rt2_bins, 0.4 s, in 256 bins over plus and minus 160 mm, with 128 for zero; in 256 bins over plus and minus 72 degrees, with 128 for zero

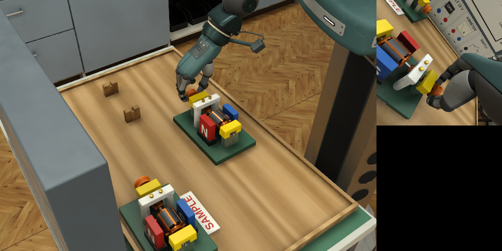R 449 80 71, 4 -12 -99, 94 34 0, 15, tips 15 26 124, 15 67 125, 7 44 65. Base. Camera 630 792 665, -17 -71 -69, -97 24 -1

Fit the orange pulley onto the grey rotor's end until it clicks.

0 125 135 128 130 128 129 255 128 130 127 129 126 128 128 128 127 128 128 128
